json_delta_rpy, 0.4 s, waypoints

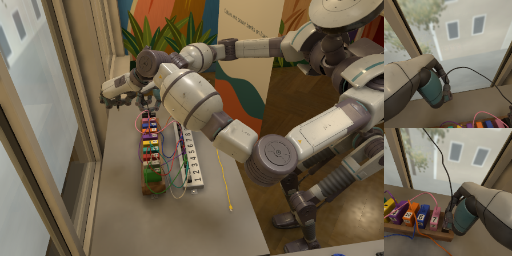R 842 -183 110, 12 36 -92, 98 -16 7, 0, tips 24 47 134, 28 67 136, 9 56 79. L 943 30 294, 11 -36 -93, -99 -16 -6, 0, tips 24 -46 133, 27 -68 136, 9 -56 79. Base. Camera 811 942 880, -12 -78 -61, -99 15 0

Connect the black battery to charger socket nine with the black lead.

{"right": {"position": {"x": 0.1, "y": -0.1, "z": -13.0}, "rotation": {"roll": 0.1, "pitch": 0.5, "yaw": 0.0}, "thumb": {"thumb_x": 4.0, "thumb_y": 26.0, "thumb_z": -16.0}, "index": {"index_x": 5.0, "index_y": -25.0, "index_z": -18.0}, "middle": {"middle_x": 0.0, "middle_y": 0.0, "middle_z": -0.1}}, "left": {"position": {"x": 1.2, "y": -0.2, "z": -0.7}, "rotation": {"roll": 0.0, "pitch": 0.1, "yaw": 0.0}, "thumb": {"thumb_x": 4.1, "thumb_y": -22.9, "thumb_z": -13.1}, "index": {"index_x": 4.9, "index_y": 22.0, "index_z": -15.4}, "middle": {"middle_x": 0.0, "middle_y": 0.0, "middle_z": -0.1}}, "base": {"forward": 0.0, "left": -0.1, "turn_left": 0.0}}
